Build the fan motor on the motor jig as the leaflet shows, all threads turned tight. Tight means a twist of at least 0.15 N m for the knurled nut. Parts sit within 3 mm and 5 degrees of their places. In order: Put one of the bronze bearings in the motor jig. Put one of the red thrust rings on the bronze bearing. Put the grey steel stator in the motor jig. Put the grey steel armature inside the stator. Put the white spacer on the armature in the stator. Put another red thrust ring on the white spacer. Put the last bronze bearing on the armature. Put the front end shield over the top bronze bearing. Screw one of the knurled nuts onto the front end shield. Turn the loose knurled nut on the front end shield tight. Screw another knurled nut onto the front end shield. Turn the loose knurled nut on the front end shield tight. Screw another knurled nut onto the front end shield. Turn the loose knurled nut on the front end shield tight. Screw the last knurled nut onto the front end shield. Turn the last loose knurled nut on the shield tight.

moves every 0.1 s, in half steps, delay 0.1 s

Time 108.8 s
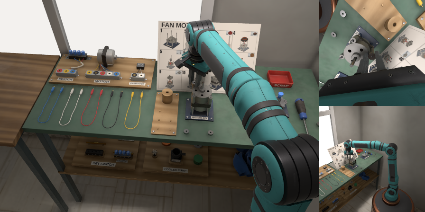C549 R536687446500600500434500576019

R501496498500652500500
R501496498500652500500
R502496498500652500500
R502496498500650500500
R501496497500650500500
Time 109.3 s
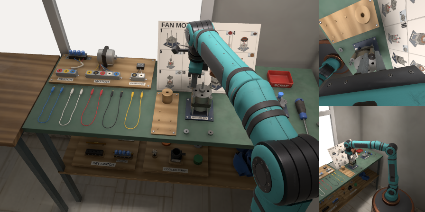C549 R536688446500600500530500595019

R501496497500644500500
R500496497500606500500
R501496498500564500500
hold
hold
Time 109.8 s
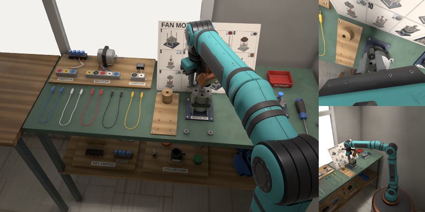C549 R536688446500600500591500542019

hold
hold
R501496498500454500510
R501496498500408500500
R501496498500370500500
